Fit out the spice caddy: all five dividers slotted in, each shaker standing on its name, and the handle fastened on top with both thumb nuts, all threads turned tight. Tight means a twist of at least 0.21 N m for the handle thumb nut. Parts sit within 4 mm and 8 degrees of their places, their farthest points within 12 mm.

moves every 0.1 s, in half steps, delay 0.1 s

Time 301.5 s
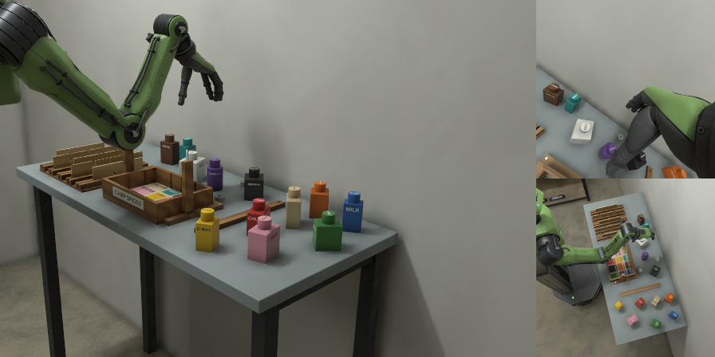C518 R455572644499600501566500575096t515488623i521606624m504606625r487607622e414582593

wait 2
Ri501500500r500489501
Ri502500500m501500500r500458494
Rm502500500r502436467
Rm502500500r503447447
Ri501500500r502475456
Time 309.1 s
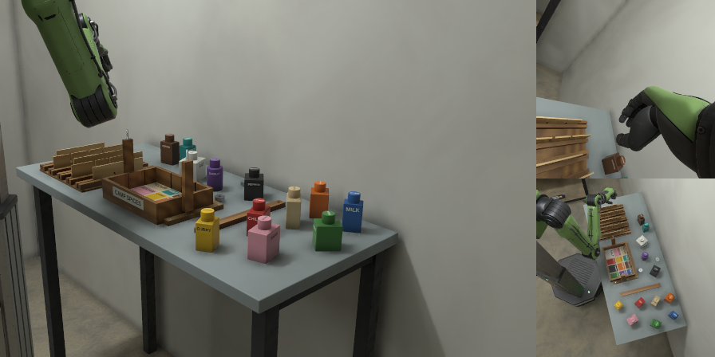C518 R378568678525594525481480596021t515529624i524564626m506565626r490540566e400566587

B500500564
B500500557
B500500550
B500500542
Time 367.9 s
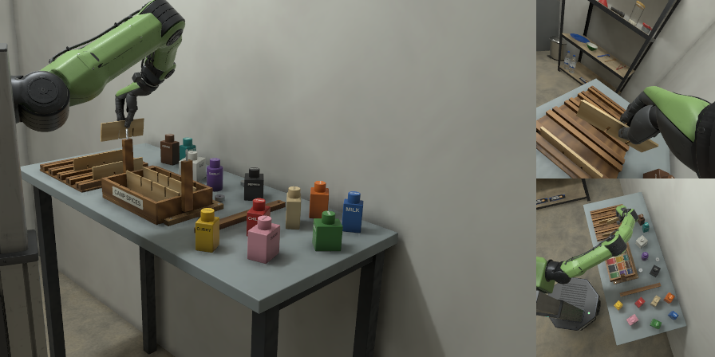C518 R404596668488599499422491561000t515539624i523553626m506554625r490542556e442519592

B490501421
B490501426
B492501433
R497500501 B493500443
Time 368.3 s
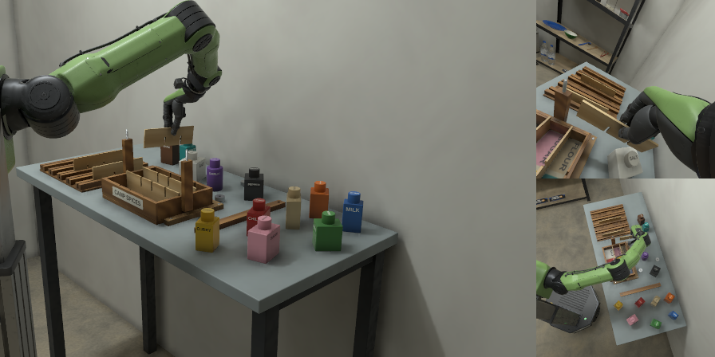C518 R440596649488599502437491577000t515539624i523553626m506554625r490542556e461519567

B494500453
R496500502 B495500466
B497500479
R496500502 B499500491
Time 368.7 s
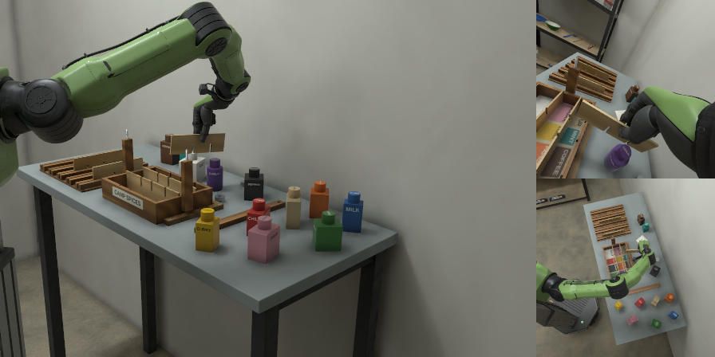C518 R460596634488599503449491585000t515539624i523553626m506554625r490542556e469519549

R495500504
R496500502
hold
hold
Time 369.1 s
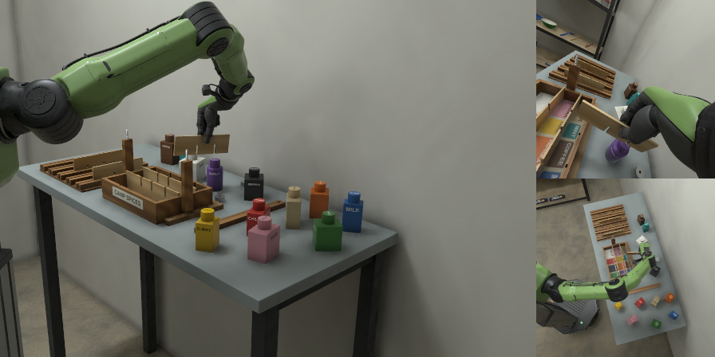C518 R462596632488599503450491586000t515539624i523553626m506554625r490542556e470518547

hold
hold
hold
R500510500e500510500
R500520500e500522500
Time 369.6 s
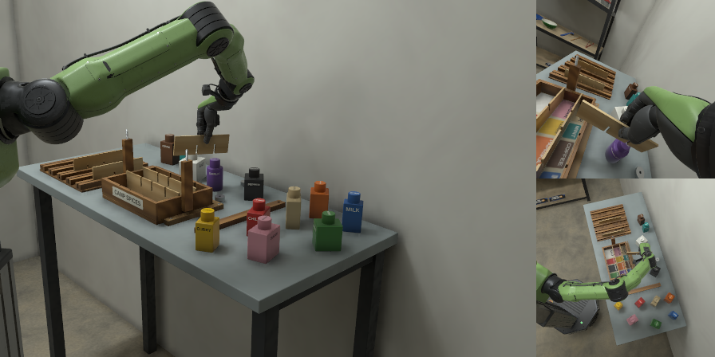C518 R462596632488599503450491586000t515539624i523553626m506554625r490542556e470518548

R500526500e500526500
R499516502e500516500
hold
hold
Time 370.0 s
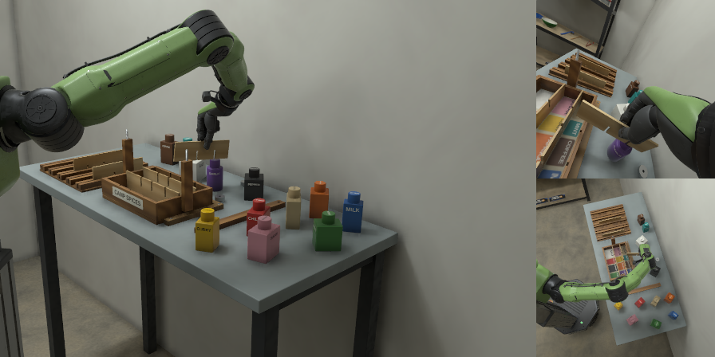C518 R462600632488599503450491586000t515539624i523553626m506554625r490542556e470523548

hold
hold
R490492501501496498500
R477484503502492497500t502517493m500494497r500501499
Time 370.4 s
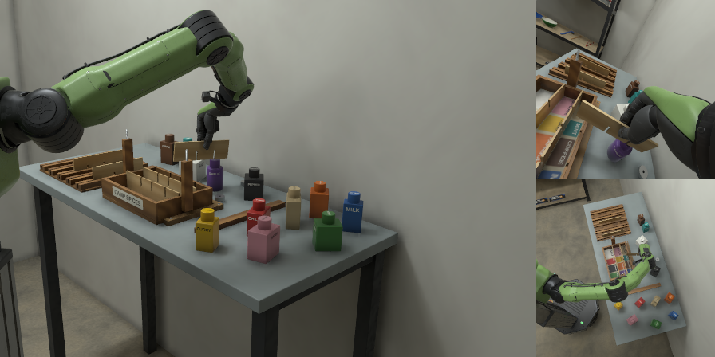C518 R462600632488599504450491586000t515539624i523553626m506554625r490542556e470523548

R459478504501488494500
R443480499500486493500
R425486489499484495500
R413490479498484496500
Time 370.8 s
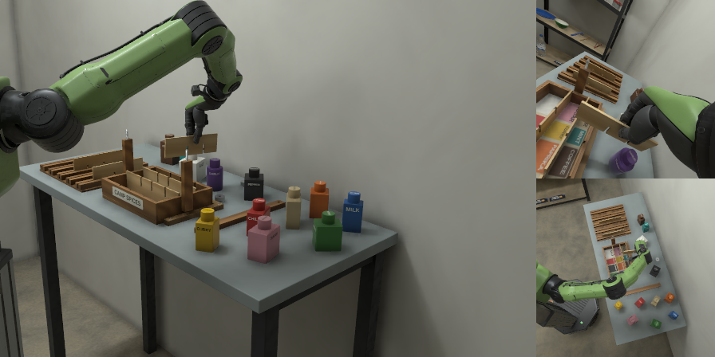C518 R453596632492600503442493581000t514539624i523552626m506554625r490543555e466518549

R407496469499484497500
R408500460499484497500
R415510455498486499500
R427520455498490499500
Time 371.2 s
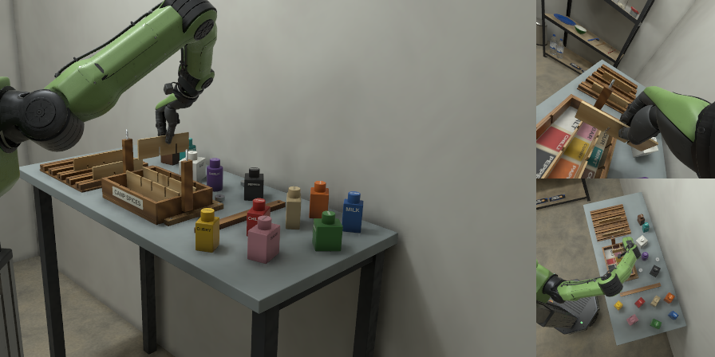C518 R434596626495600501433495574000t514539624i523552626m506554625r490543555e461511549

R450534462
R472542472501498498500
R491542483
R501534491
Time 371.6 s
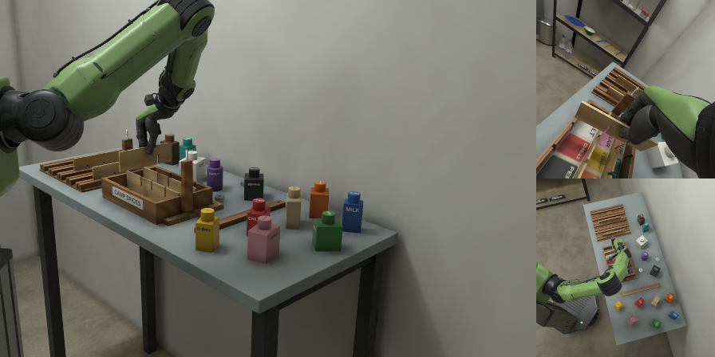C518 R425603619496600501431496572000t514539624i523552626m506554625r490543555e460509548

R502518497
hold
hold
hold
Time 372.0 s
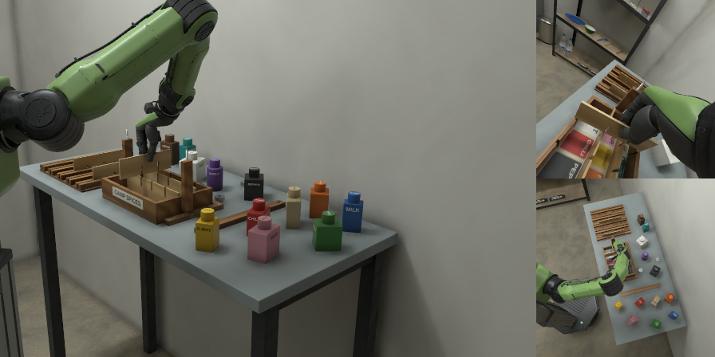C518 R425606618496600501431496572000t514539624i523552626m506554625r490543555e462512549

hold
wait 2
R500492500500498500500
R500482500499498502500t503517494m499493497
R499470502498496503500
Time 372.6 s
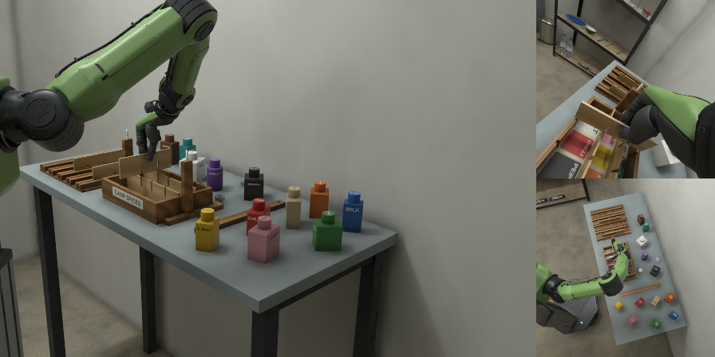C518 R425605618496600501430496572000t514539624i523552626m506554625r490543555e462511549

R499466502500496504500
R498478503501500503500
R497490505503504499500
hold
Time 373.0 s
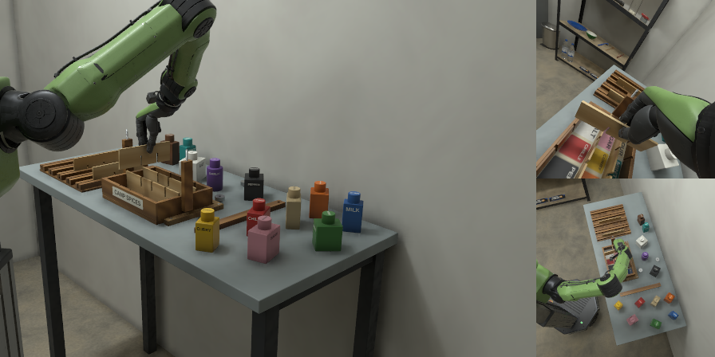C518 R425600619494600501430495571000t514539624i523552626m506554625r490543555e461510547

hold
R500500500
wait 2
R500492500e501492498
R500482500e501482498
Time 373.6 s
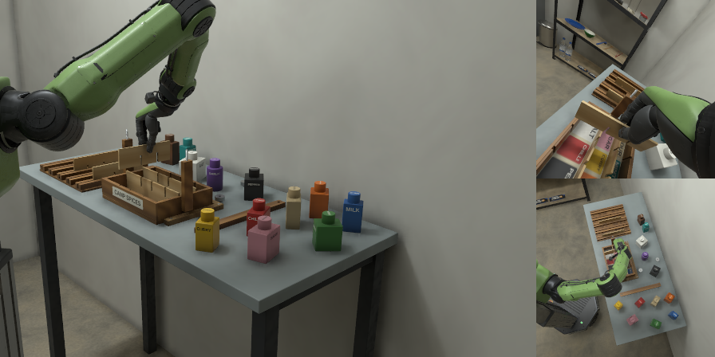C518 R425600619494600502431495572000t514539624i523552626m506554625r490543555e461509547

R500478500e501478498
R498488499
hold
hold
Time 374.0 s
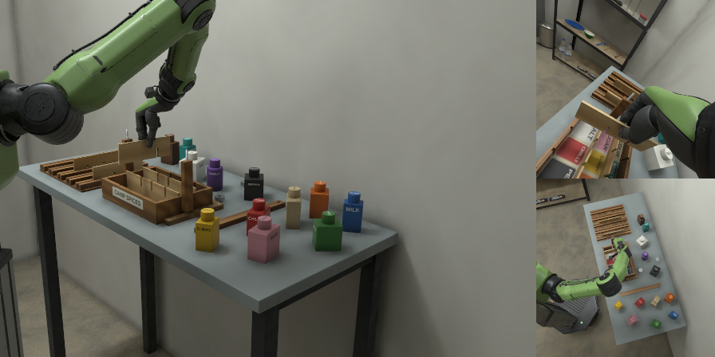C518 R425597619494600502431495572000t514539624i523552626m506554625r490543555e461506547

hold
R500498500
hold
R499504502503502499500
R497514501503504499500
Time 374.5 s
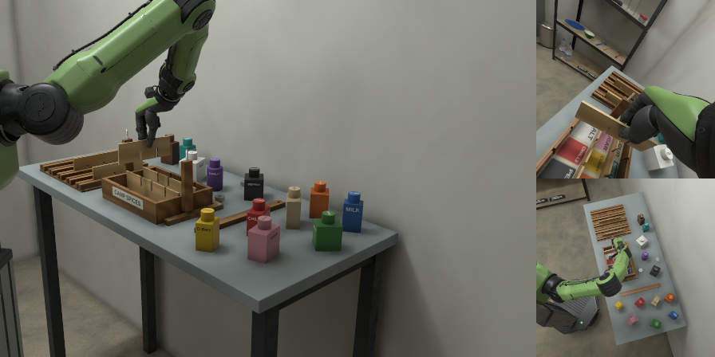C518 R425597619494600502431495572000t514539624i523552626m506554625r490543555e461506547

R499526497504506498500
R500536496504506498500
R501538494
R503532495501502498500
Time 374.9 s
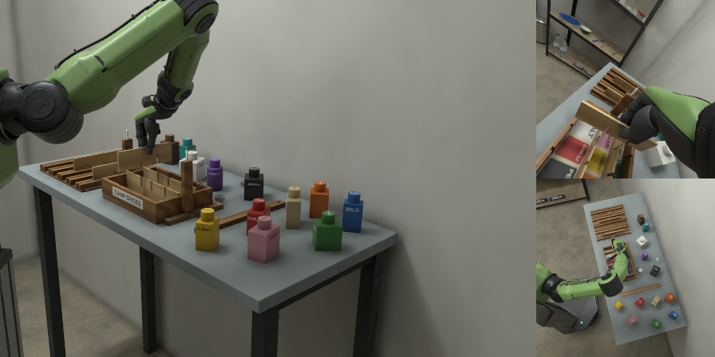C518 R425603618496600504433494574000t514539624i523552626m506554625r490543555e462508548

R502516497
hold
hold
R500500500
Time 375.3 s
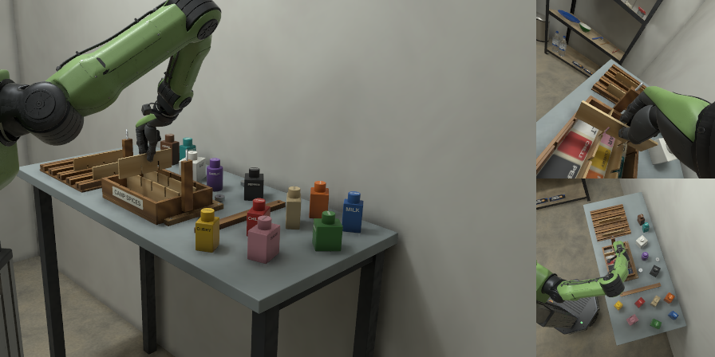C518 R425606618497600505434494575000t514539624i523552626m506554625r490543555e463510549

hold
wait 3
R500508500e500508500
R500520500e500520500
R500530500e500530500
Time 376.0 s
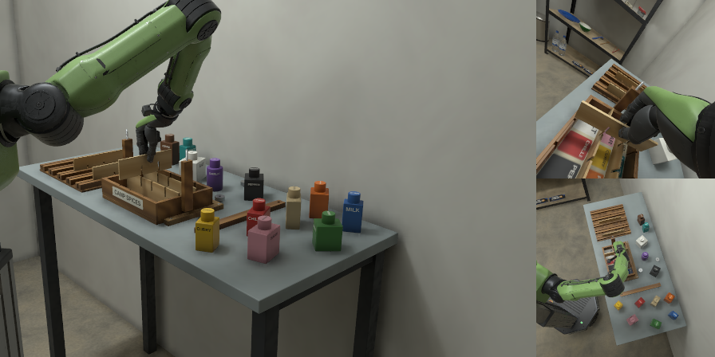C518 R425607618497600505434494575000t514539624i523552626m506554625r490543555e463511549

R499524502e498526499
R497512501
hold
hold
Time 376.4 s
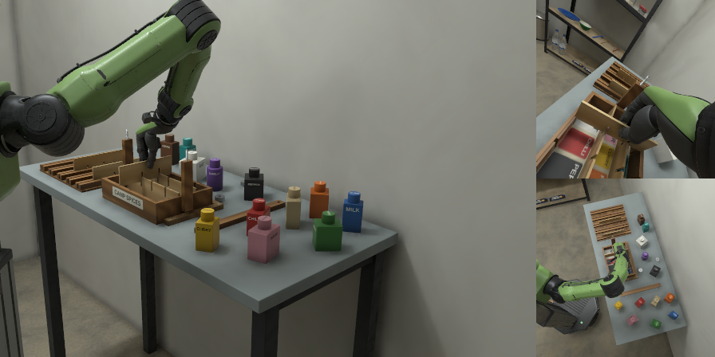C518 R425611618497600505434494575000t514539624i523552626m506554625r490543555e463516549

hold
hold
R500500500497500501500t505527487i496483492m499488493r500499501
Rt507538478i494477488m499482489
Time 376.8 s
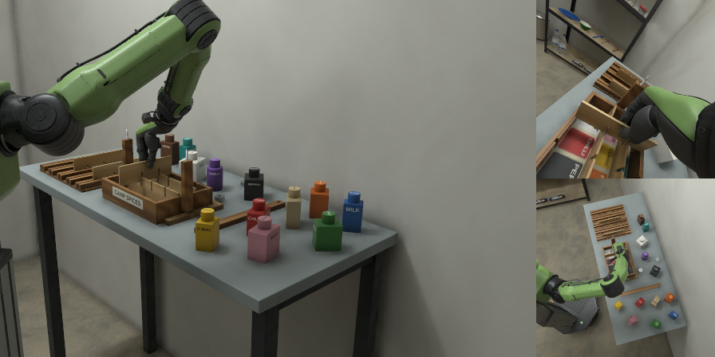C518 R425611618497600505434494575000t514539624i523552626m506554625r490543555e463515549

hold
Rt507538478r500501500
hold
R498502499m499482489
R498512499e500510500
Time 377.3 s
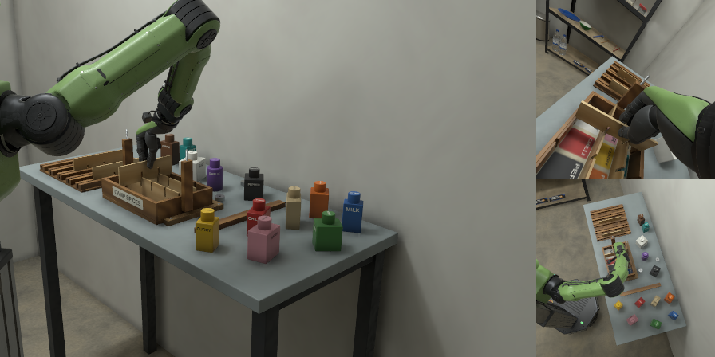C518 R425611618496600504434495575000t515540624i525552626m506554624r490543556e463515549

R500528500500500500500e500526500
R500544500e500542500
R500550500e502548501
R497548498e500546500
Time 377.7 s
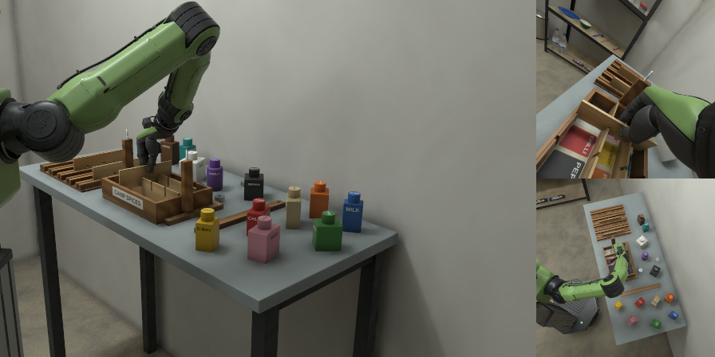C518 R426615618497600504434495575000t515540624i525552626m505554624r490544556e463520549

R498536499e502532501
R499518497
hold
hold
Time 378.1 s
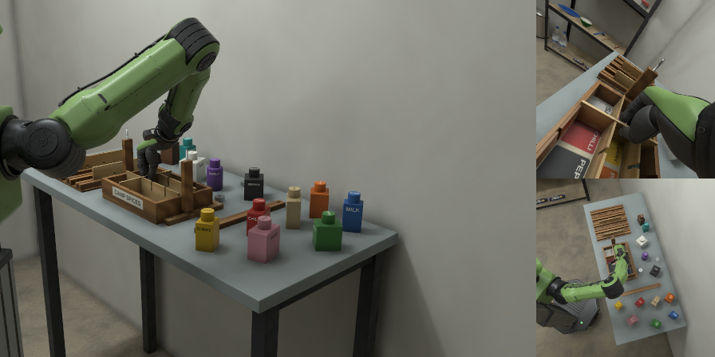C518 R425622618496600504434494575000t515540624i525552626m505553624r490544556e463527549

hold
Rt507536480m499483490
R498506499t503519492i496489495m500492496
Rt500499500i500501500m499500500
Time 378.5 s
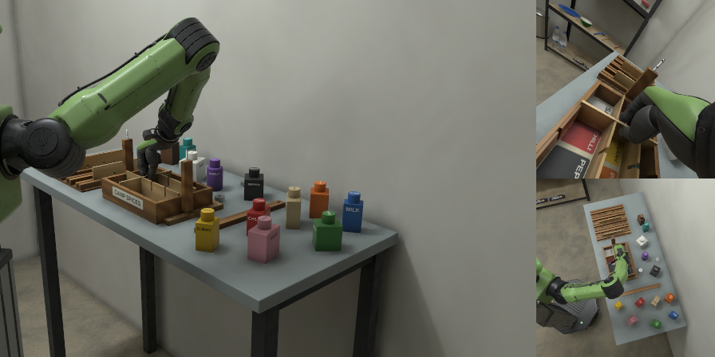C518 R425622618496600504434494575000t515540624i525552626m506553624r490544556e463526549

R498504499t500498500i500502500m499502500
Rt500498500i501503500m499503500
R500496500499498502500t500497500i500504500m500504500
R500486500498498503500t500493500i500510500m500508500r500499503
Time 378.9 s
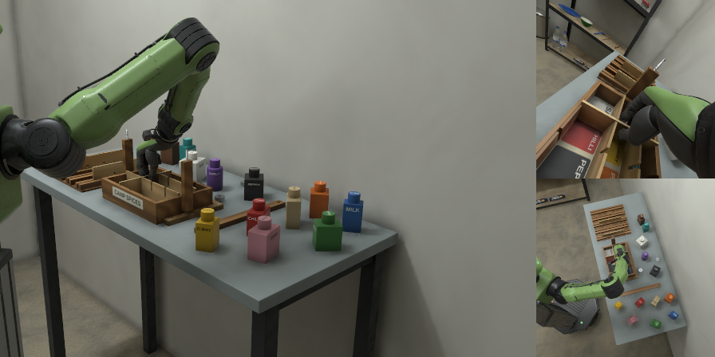C518 R425622618496600504434495575004t514537624i525554626m505556624r490544556e463526549

R502474501499496506500t501493500m501506501r500498506
R502468501499494506500t501496500i499506500r500497507
R502462501497494505500r500498506
R500464500495494504500r500499504
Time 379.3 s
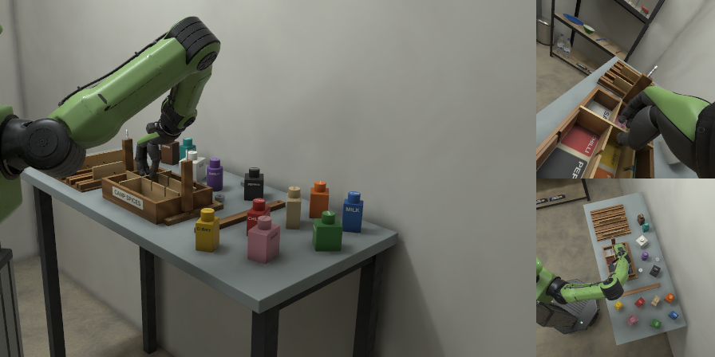C518 R425617618492600502431493572018t515531624i524563626m506563625r490541562e463526547

R500472500
R500482500498498503500
Rr500500501
R500498500
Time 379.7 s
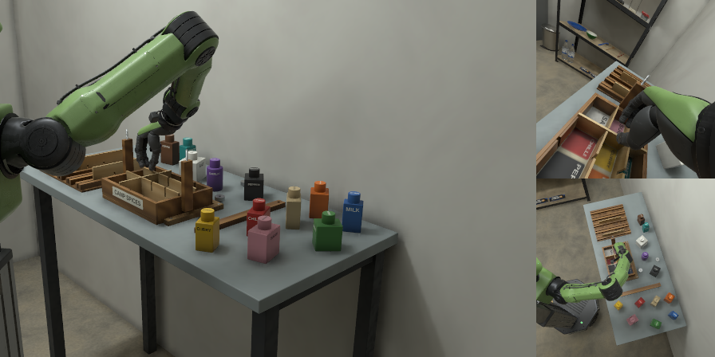C518 R425612618490599500430493571017t515531624i523563626m506563625r490540565e463523546

hold
hold
hold
hold
R503488502
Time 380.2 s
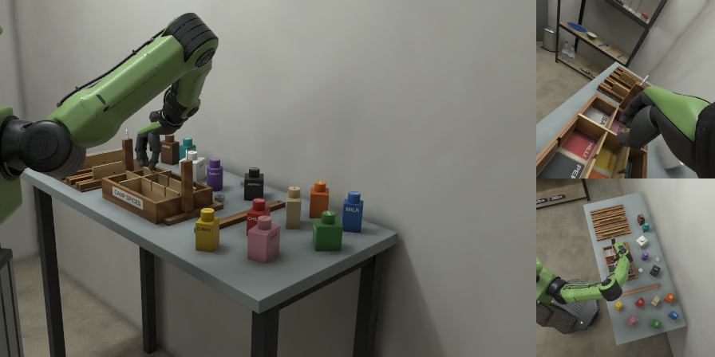C518 R425611618490599500430493571017t515531624i523563626m506563625r490540566e463524545

R509472505496498502500t500499500m500501500
R524458519496502502500
R542456531495510501500t500498500i500501500m500502500
R558460543495516501500t500499500e494492510
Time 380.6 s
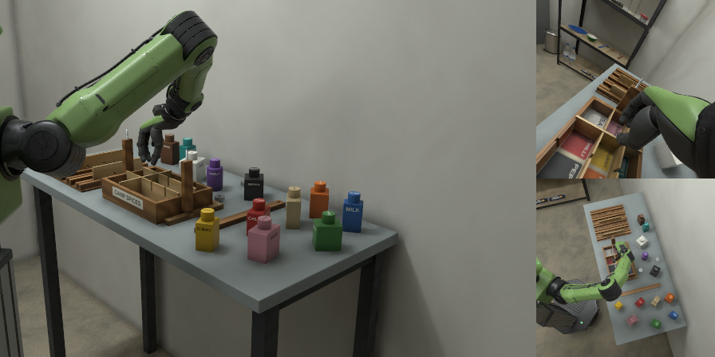C518 R427607619489599498430493571018t515530624i523563626m506563625r490540566e462523545

R561476542496518500500
R551488536496516500500
R539488528497514498500
R520494514
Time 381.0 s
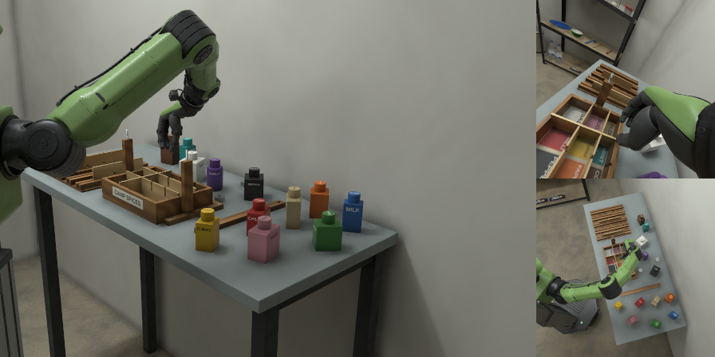C518 R439601628488599496439495579020t515529624i523564626m506565626r490540566e461523547

hold
hold
hold
B500500504
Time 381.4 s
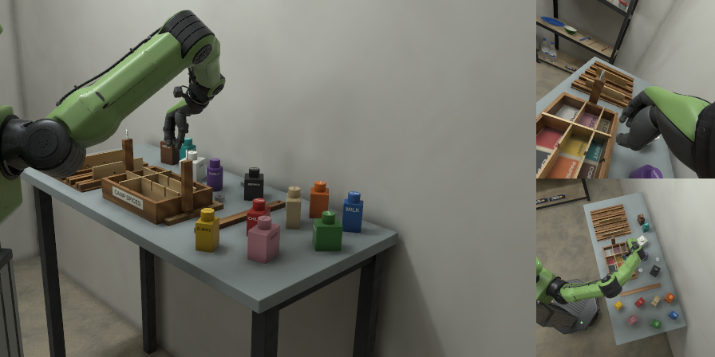C518 R441600629488599496441497581020t515529624i523564626m506565626r490540566e460523548

B500500516
B500500534
R497500501 B500500552
R496500502 B500500564
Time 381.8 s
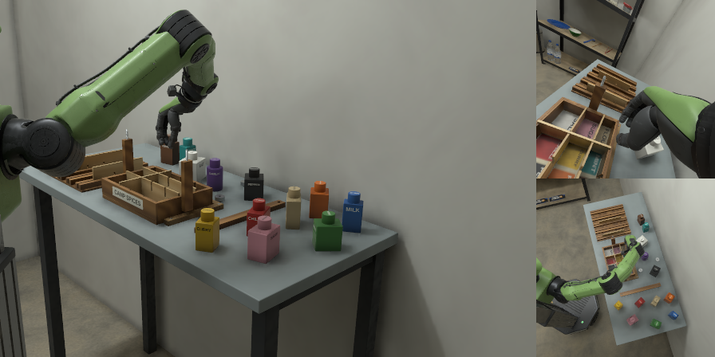C518 R433600634488599495436496577020t515529624i523564626m506565626r490540566e458523552

B500500569
B500500569
R498500499 B500500564
B500500553
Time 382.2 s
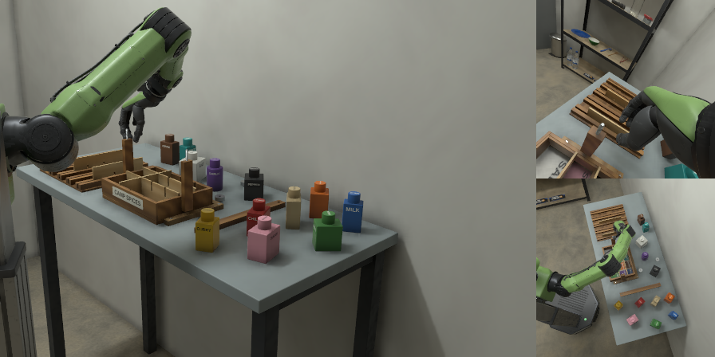C518 R405600646490599493423497563020t515529624i523564626m506565626r490540566e446523570

B500500537
B500500519
R503498499
R504500500
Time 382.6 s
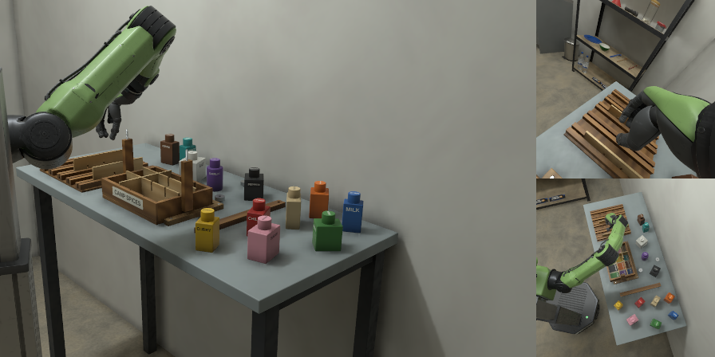C518 R391600650491599492417497556021t515529624i523564626m506565626r490540566e437523580

R503500499
hold
hold
R505502503497504501500
